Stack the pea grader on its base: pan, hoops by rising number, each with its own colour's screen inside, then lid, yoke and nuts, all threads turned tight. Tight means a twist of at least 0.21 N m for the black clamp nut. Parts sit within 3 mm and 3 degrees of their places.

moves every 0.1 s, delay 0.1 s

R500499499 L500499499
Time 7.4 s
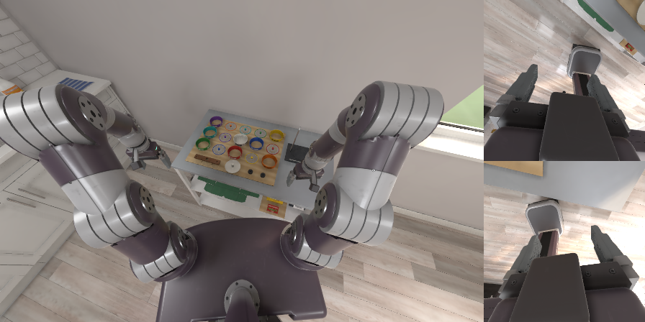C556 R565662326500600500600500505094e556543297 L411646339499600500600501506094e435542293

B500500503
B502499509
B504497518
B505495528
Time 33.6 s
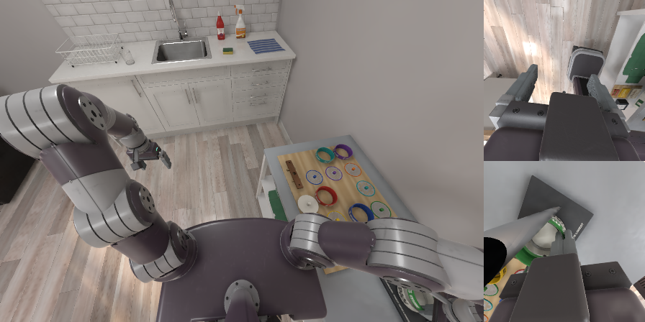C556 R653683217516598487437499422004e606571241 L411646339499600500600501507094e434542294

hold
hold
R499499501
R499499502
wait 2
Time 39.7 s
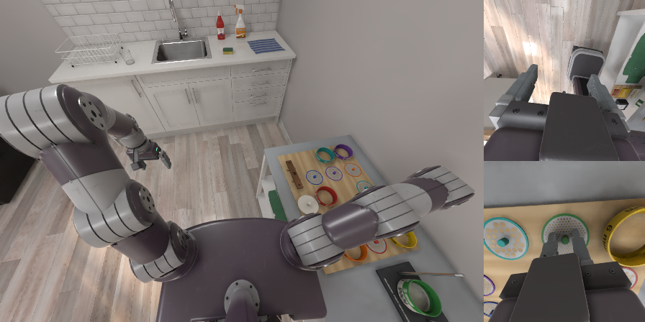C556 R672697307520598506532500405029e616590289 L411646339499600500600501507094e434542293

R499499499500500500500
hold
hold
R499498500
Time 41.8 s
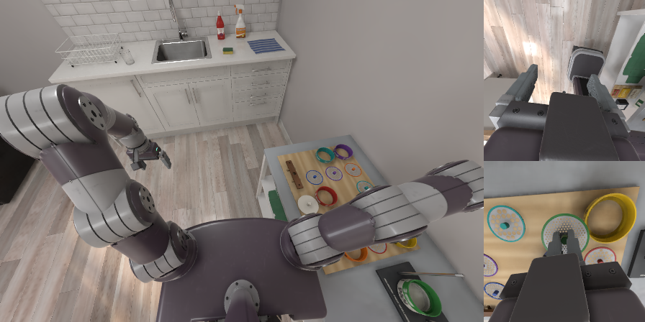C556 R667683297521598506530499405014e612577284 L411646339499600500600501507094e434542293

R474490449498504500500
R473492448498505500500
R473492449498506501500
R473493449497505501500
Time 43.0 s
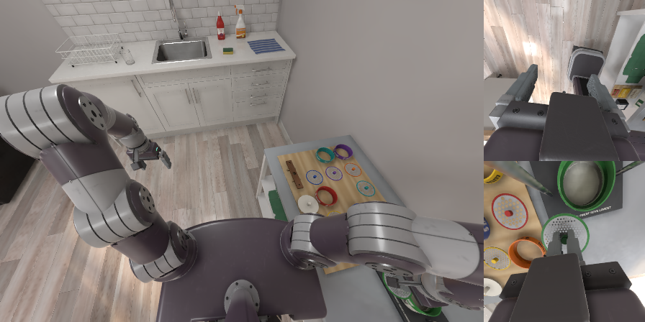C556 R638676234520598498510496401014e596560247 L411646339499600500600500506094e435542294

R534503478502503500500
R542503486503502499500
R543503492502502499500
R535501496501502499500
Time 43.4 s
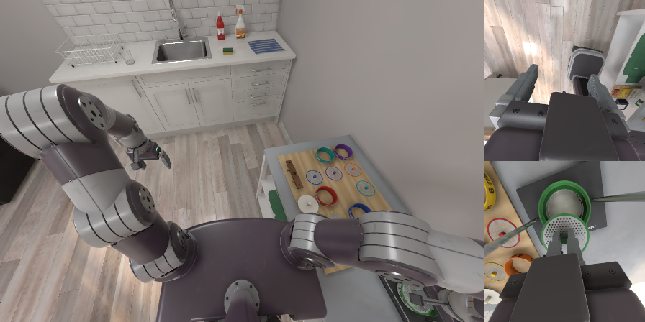C556 R654678227520598501506500400014e603567243 L411646339499600500600501506094e434542294

R524500498
R512499499
R503499500
hold
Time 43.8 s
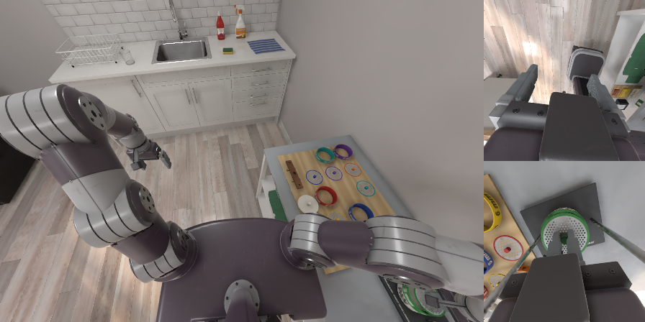C556 R660678227520598501505500400014e606570243 L411646339499600500600501507094e434542294

hold
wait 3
R500499501
hold
hold
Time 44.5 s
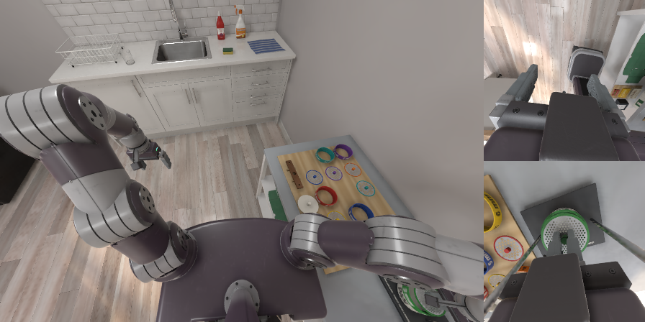C556 R661678227521598501505500400014e606570243 L411646339499600500600501506094e434542294

hold
R499504500
R498510500
R499514500
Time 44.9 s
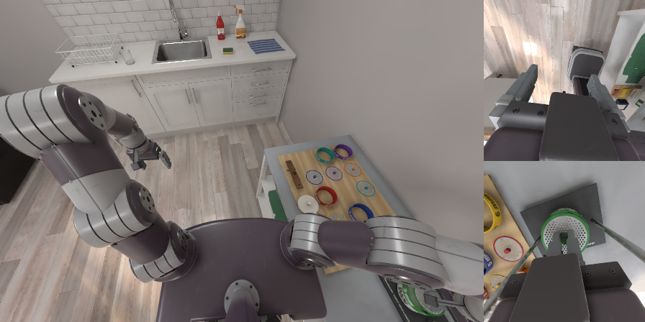C556 R661680227521598501505500400014e606571243 L411646339499600500600501506094e434542294

R499516500
R499515500
R498512500
R499505500
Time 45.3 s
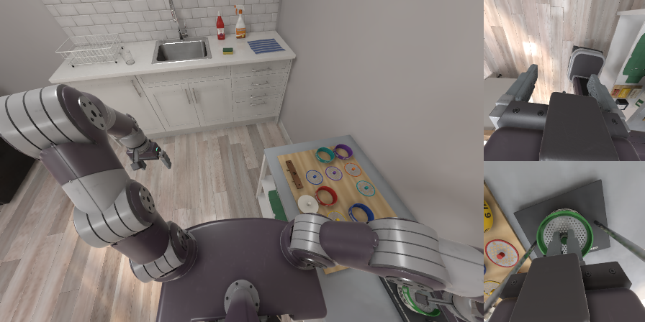C556 R660687227520598501505500400014e609577242 L411646339499600500600501506094e434542294

hold
hold
R499499500500500500510
hold
hold
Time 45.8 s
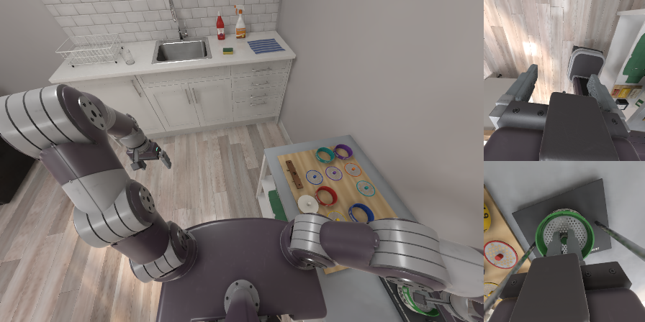C556 R661687227521598501505500400015e609577242 L411646339499600500600501506094e434542294

hold
R499497500
R500487500
R498477500
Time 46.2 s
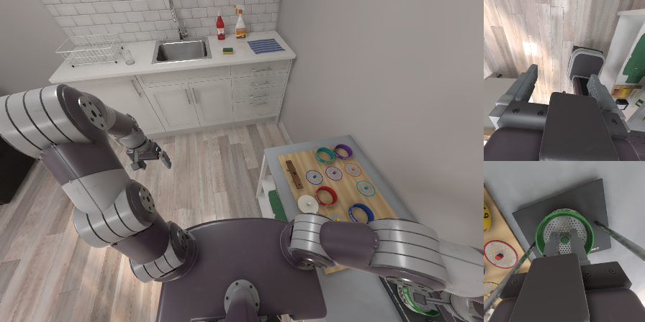C556 R660687227520598501505500400024e609577242 L411646339499600500600501506094e434542294

R489476498
R477483497500499500500
R465492498499499500500
R455498503498498500500
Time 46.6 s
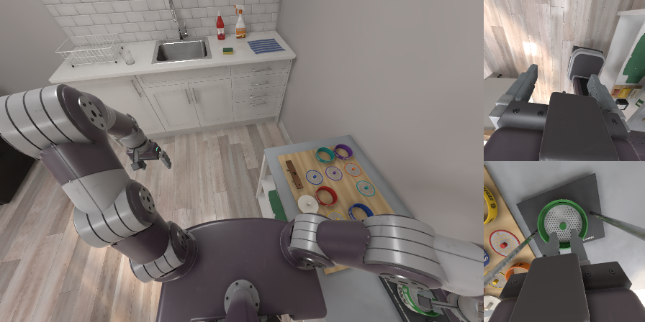C556 R654678226521598501506499400024e604569242 L411646339499600500600501507094e434542294

R452503516
R454506529500498501493
R459507538500497501500
R464508543501497501500
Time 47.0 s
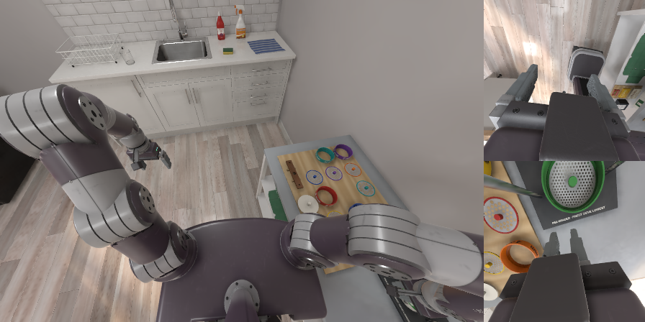C556 R635680235521598500509498400017e595563245 L411646339499600501600501507094e435542294

R469511542
R473514538502498500500
R481514527
R489513515
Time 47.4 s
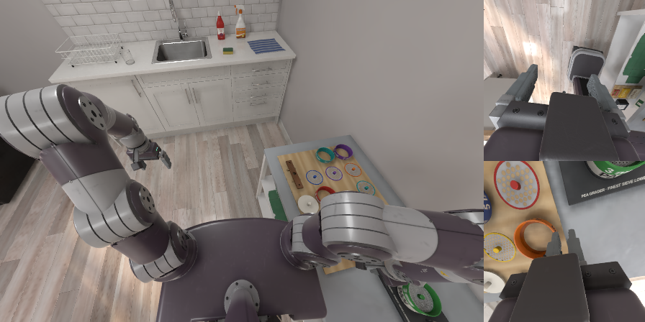C556 R623685251521598502511499401017e586565255 L411646339499600500600501507094e435542293

R496508506
R499503501
hold
hold
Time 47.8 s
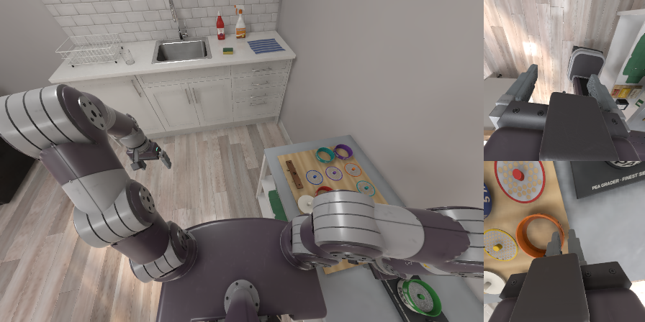C556 R621688254521598502512500401017e584568258 L411646339499600500600501506094e434542293

hold
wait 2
R501500500
hold
hold
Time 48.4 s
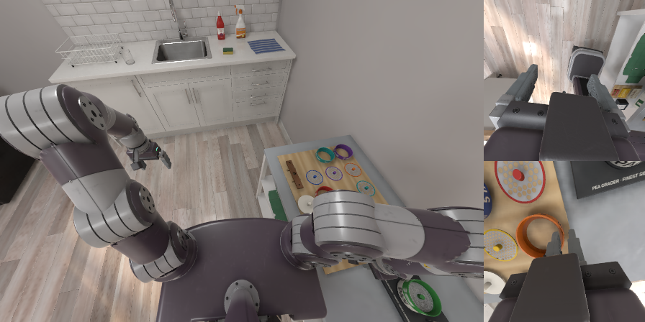C556 R622688254521598502512500401017e584568258 L411646339499600500600501506094e435542293

hold
R498506502
R498514504
R498517503
R499516501
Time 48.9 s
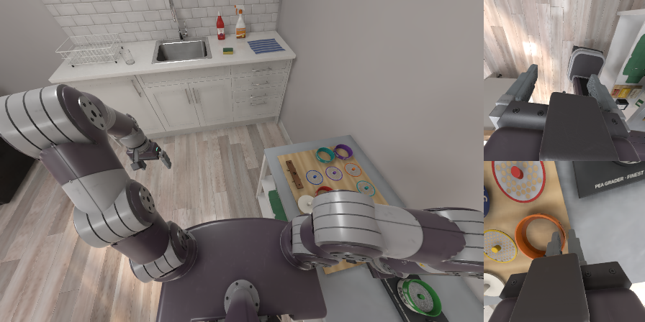C556 R622691255521598502512500401017e584571258 L411646339499600500600501506094e435542293

R500509500
hold
hold
R499499500500500500483
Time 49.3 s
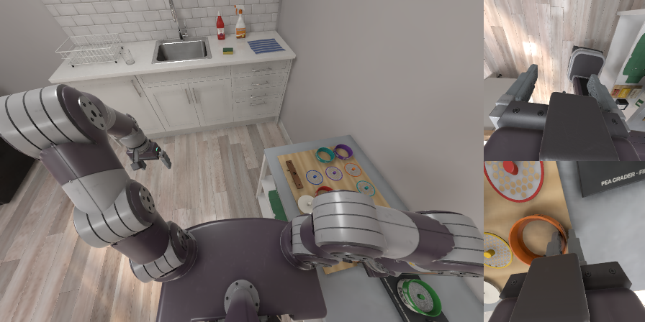C556 R621696255521598502512500401017e584576258 L411646339499600500600501506094e435542293

hold
hold
hold
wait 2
R500492500501500500500
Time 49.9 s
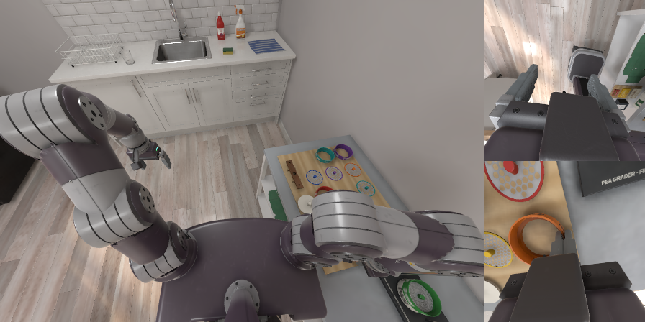C556 R621696255521598502512500401004e584576258 L411646339499600500600501506094e435542293

R501483499
R503471495503501500500
R505463490504504500500e502467491 Le500501500
R509466482504510500500e508468488 Le500502500
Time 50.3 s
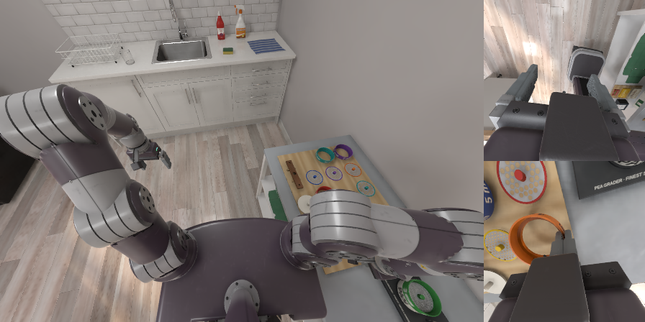C556 R623684253522597506509504401004e583565256 L411646339499600500600501507094e435542293

R513475476503515501500
R516482470502518501500
R517488468500518501500
R518493467499517501500
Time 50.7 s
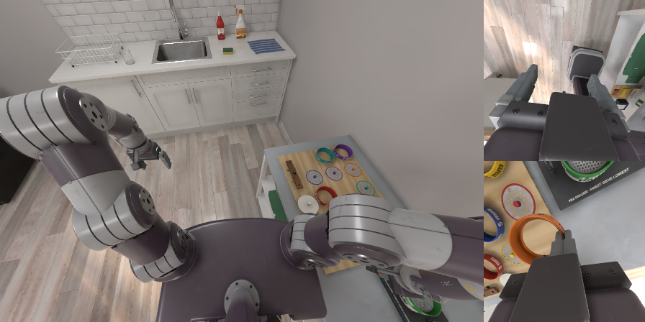C556 R628676243522597504488507401004e587558251 L411646339499600500600500506094e435543293

R518496466499517501500e517499483 Le500501500
R518498466499517500500
R519498467498518500500
R521500470498518500500
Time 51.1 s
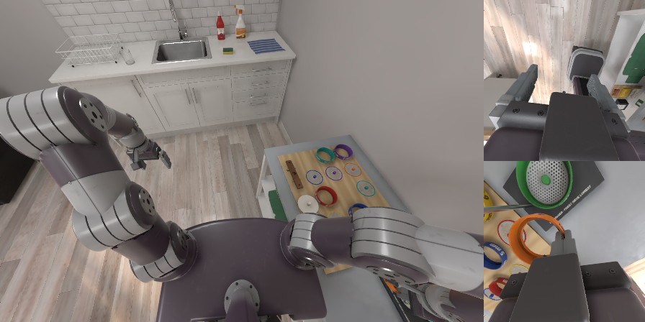C556 R635675229520598498463505407004e594557244 L411646339499600500600501506094e435543293

R523501473497517500500
R528501479497516500500
R530501486498514500500
R526502495498509500500
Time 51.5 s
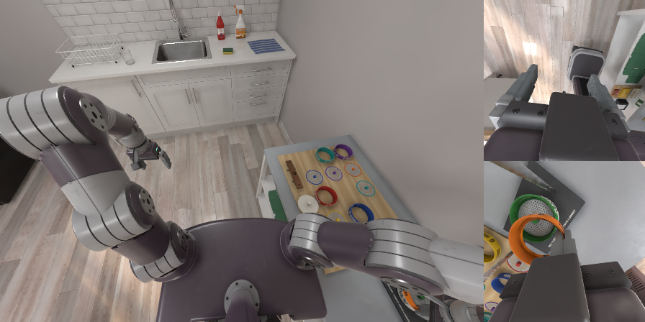C556 R645676218517598490442502419004e601561240 L411646339499600500600501506094e434543293

R520501501
R511500502499501500500
hold
R499498501500500499500
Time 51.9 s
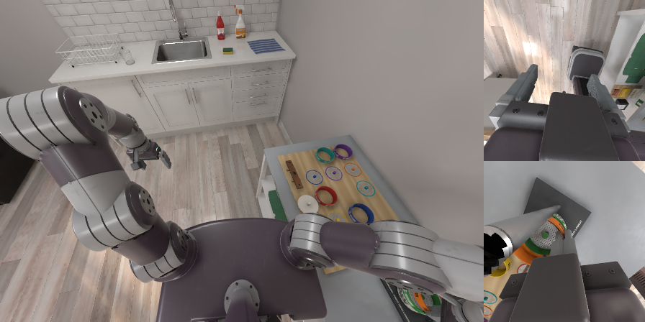C556 R652677217516598487437500422004e605565241 L411646339499600500600501507094e434543293

R499498500
hold
R499500500
R499504501
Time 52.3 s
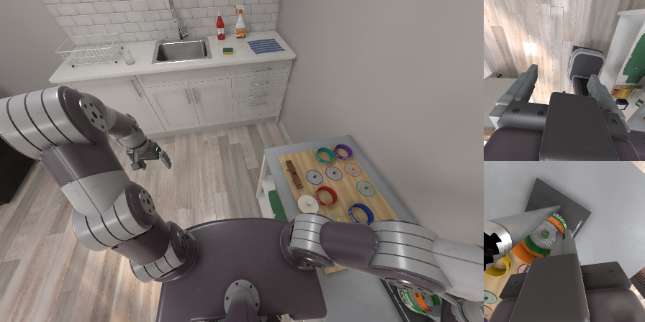C556 R653677217516598487437500422004e605565241 L411646339499600500600501507094e435543293

R498508501
R498510501
R499509500
R499505500
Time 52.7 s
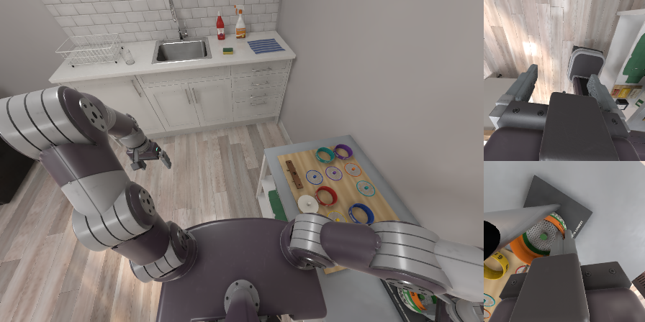C556 R652681218516598487437500422004e607567241 L411646339499600500600501506094e434543293

R499501500
hold
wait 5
R499499501500500500511
hold
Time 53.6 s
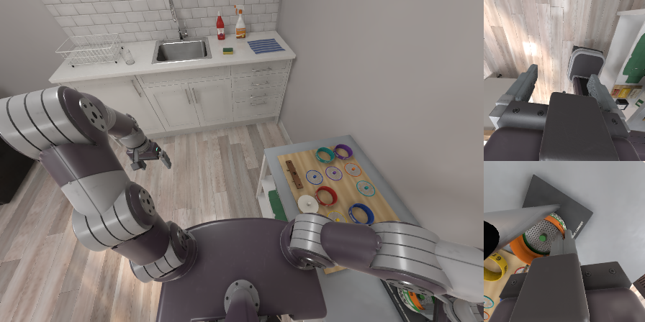C556 R652682218516598487437500422004e607568240 L411646339499600500600501507094e434543293

hold
hold
R499493500
R499483500
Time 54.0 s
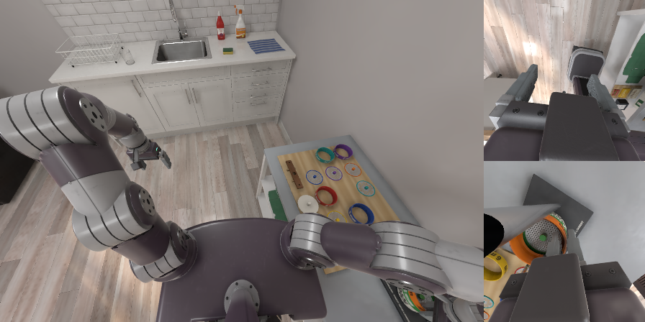C556 R652682218516598487437500422015e607568240 L411646339499600500600501507094e434543293

R494478499
R485480497500499500500
R477487497499498501500
R474494499499497501500
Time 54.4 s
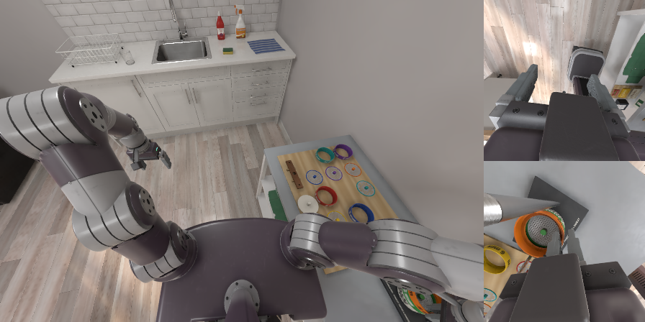C556 R649674217517598487438500422015e603562241 L411646339499600500600501507094e434543293

R478498509500495500500
R486499525500493500500
R495499540500490500515
R502500550501486500500
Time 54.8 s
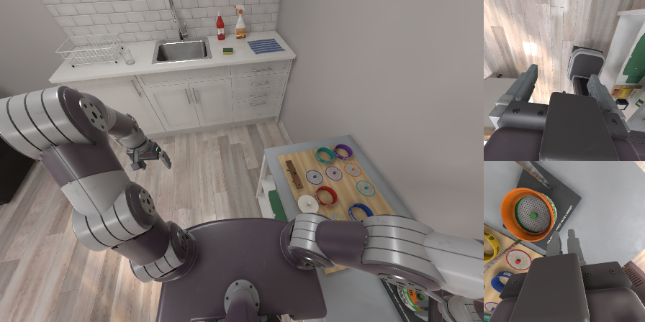C556 R641673222518598487443499418015e599558244 L411646339499600501600501507094e435543294

R507499555502484499500
R508499556502485499500
R508500556502485499500
R507502556502484499500
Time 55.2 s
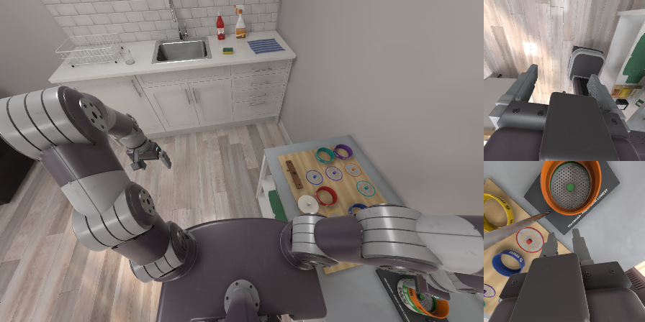C556 R643672244521598492462501407030e600556255 L411646339499600500600501506094e435543293

R507503557502484499500
R507504557502484499500
R507505557502484499500
R507505557502484499500
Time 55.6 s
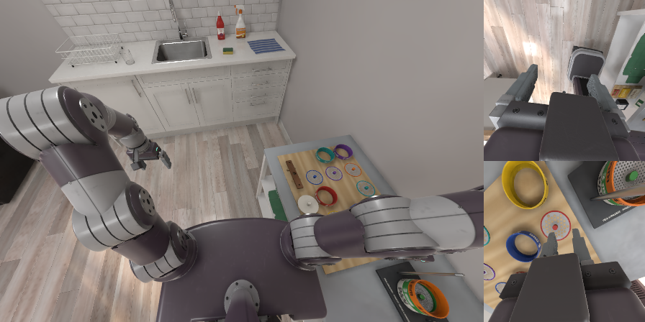C556 R647674267523597499484503401030e602557267 L411646339499600500600501506094e435543293

R508504557501484499500
R508504557501484498500
R507505557501484498500
R507505556501484499500
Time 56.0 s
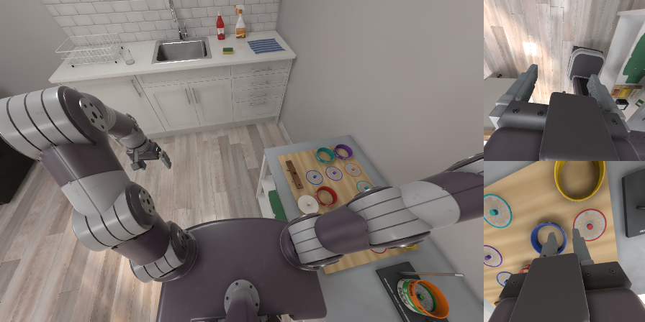C556 R651676290523597505508503400030e603561279 L411646339499600500600501506094e434543293

R507504556501484499500
R507504556500484499500
R507504556500485498500
R507505555500485498500
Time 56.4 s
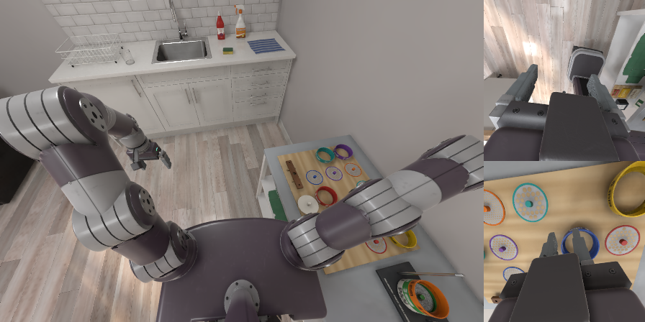C556 R654678314523597510531503405030e604567292 L411646339499600500600501506094e434543293

R507504555500484498500
R507504555500484498500
R507504555501485498500
R506505554501486499500
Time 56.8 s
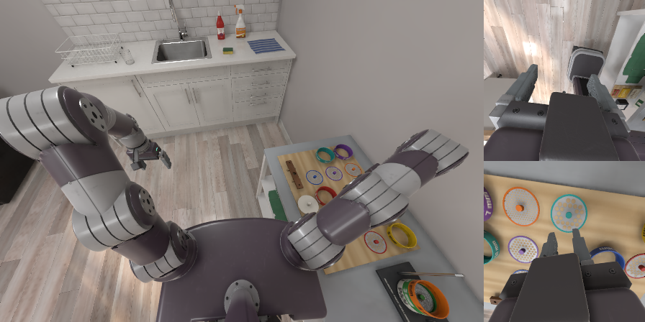C556 R658681337522597513551500414030e604575303 L411646339499600500600501506094e434543293

R506506550501488499500
R506508546501492499500
R504510536501496499500
R502512522
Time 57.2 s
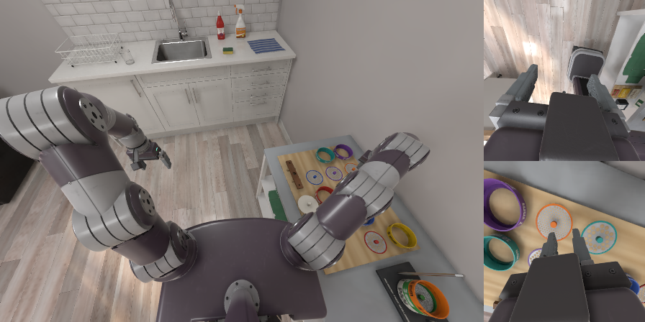C556 R661684359521596517565499424030e604589313 L411646339499600500600501506094e434543292

R501509511
hold
R500500499
hold
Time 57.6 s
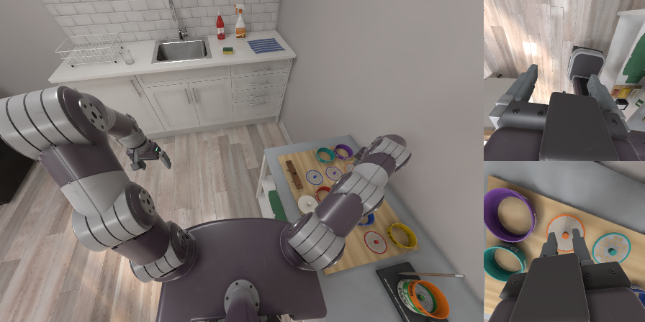C556 R661688365521596518566499425030e604597316 L411646339499600500600501506094e434543292

R499499499
hold
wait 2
R499498498
hold
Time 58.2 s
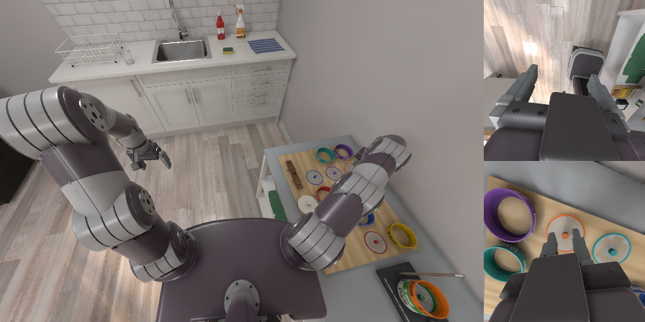C556 R662688365521596518566500425030e604597316 L411646339499600500600501506094e434543292

hold
hold
R499503500
R498508500
R498513499
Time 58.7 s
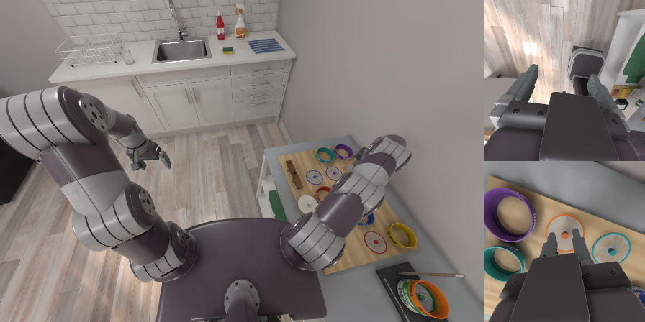C556 R662689365521596518566500425030e605597316 L411646339499600500600501506094e435543293

R499516499
R499515499
R499510499
R499505499
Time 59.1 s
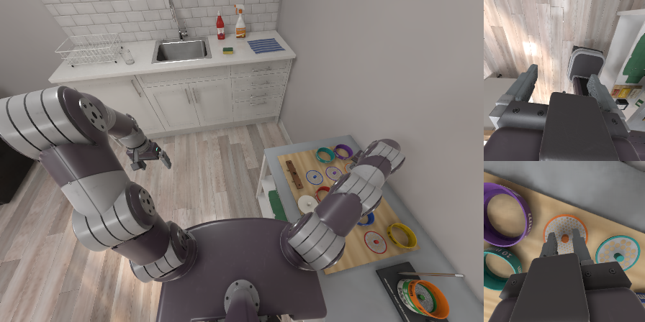C556 R661695365521596518566500425030e605603317 L411646339499600500600501506094e434543292

hold
hold
R499498499500500500470
hold
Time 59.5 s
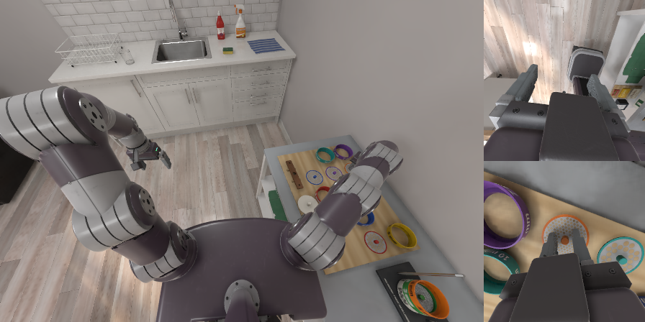C556 R661697365521596518566500425030e605604317 L411646339499600500600501506094e434543292

hold
hold
hold
hold
R499490499
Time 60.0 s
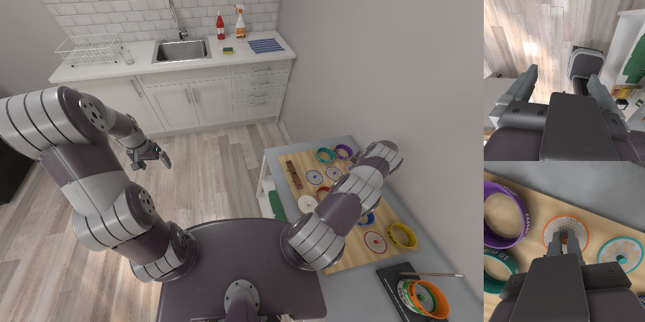C556 R661697365521596518566500425014e605604317 L411646339499600500600501506094e434543292

R499481499
R499471497
R497469492
R493474478500501500500
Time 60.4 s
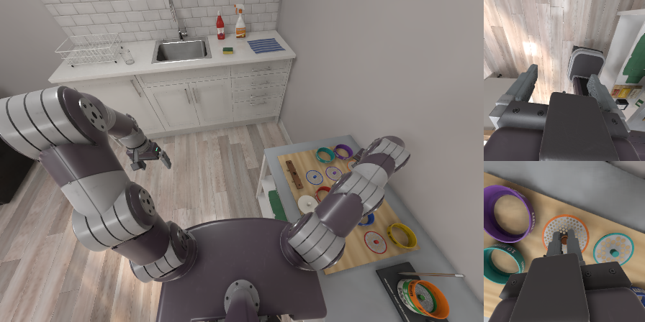C556 R661688364521596518566500425014e604598316 L411646339499600500600501506094e434543292

R489483463500503500500
R486489452500505501500
R484492447499507501500
R483494445499507501500
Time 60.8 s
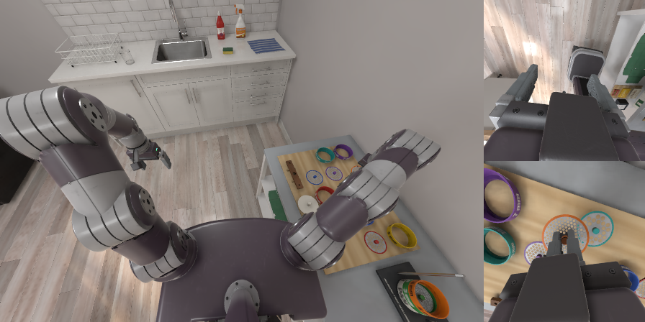C556 R656682348522596518562500421014e603581310 L411646339499600500600501507094e435543292

R483494444499507501500
R483494443498508502500
R483494443497508502500
R483494443497508503500
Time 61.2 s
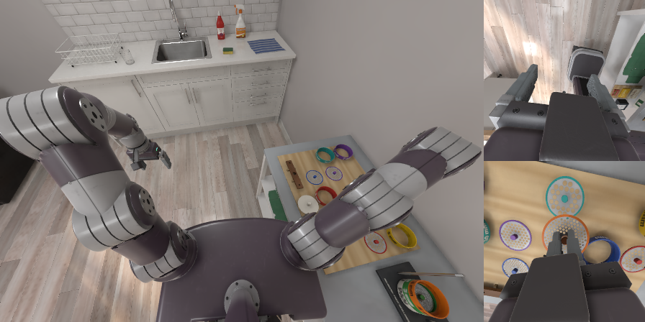C556 R648679322522597513552500414014e601567296 L411646339499600500600501507094e435543293

R483493443497508504500
R483492443497508505500
R483492443496508505500
R483493442496509505500
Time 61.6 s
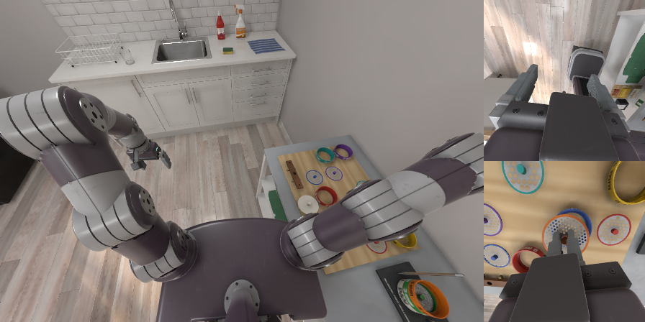C556 R641677302518598508543500410014e600561287 L411646339499600500600501507094e435543293

R485494443497508504500
R488494442498508503500
R491494442499508502500
R495494441499508501500
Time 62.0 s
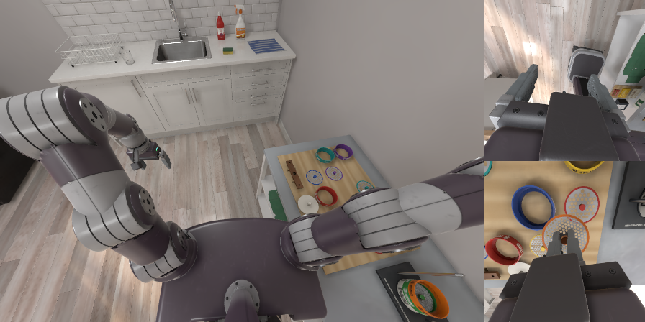C556 R635674278514599504532499405014e598556274 L411646339499600500600501506094e435543293

R500494441500508500500
R506495442500508498500
R512496443500508497500
R515496443500508495500
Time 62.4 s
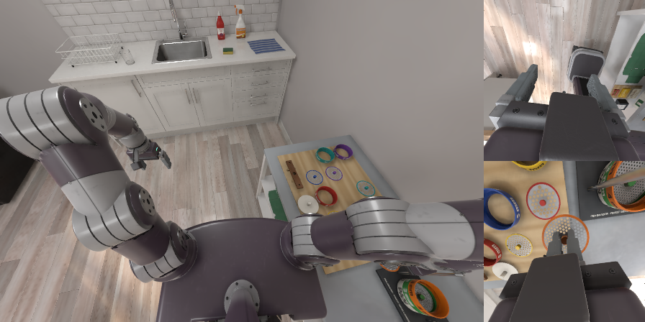C556 R636672254516599503521500402014e596554259 L411646339499600500600501506094e435543293

R517497444500508494500
R522497447499508494500
R527498455499507495500
R535500470500505496500
